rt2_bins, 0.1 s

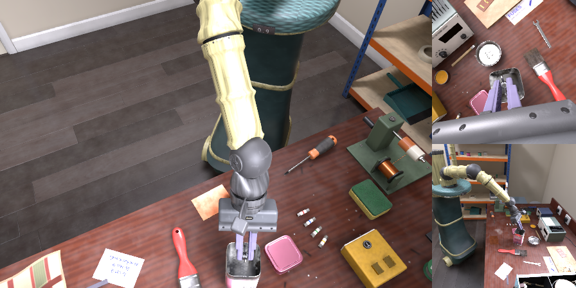R 750 149 153, 45 14 -88, 29 -96 0, 12. Camera 1009 175 870, -57 -19 -80, -32 95 0

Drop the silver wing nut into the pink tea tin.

0 128 128 128 128 128 128 255
